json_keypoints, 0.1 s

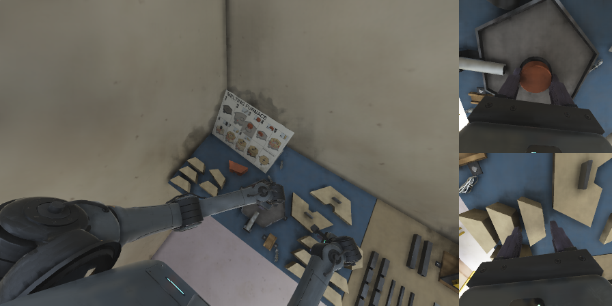R 397 -317 90, 0 0 -100, 100 -3 0, 58. L 431 -28 55, 0 3 -100, 100 0 0, 58. Base. Camera 209 35 972, 34 24 -91, 58 -81 0
{"right": {"points": [396.6, -317.2, 210.3, 357.6, -315.8, 90.3, 435.6, -317.8, 90.3]}, "left": {"points": [431.5, -31.6, 175.1, 470.2, -27.6, 55.2, 392.6, -27.6, 55.2]}, "base": [0.0, 0.0, 0.000]}

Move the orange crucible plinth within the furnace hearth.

{"right": {"points": [396.7, -317.2, 210.4, 357.7, -315.7, 90.4, 435.7, -317.7, 90.4]}, "left": {"points": [431.7, -32.0, 169.1, 465.7, -28.1, 49.2, 397.7, -28.0, 49.2]}}
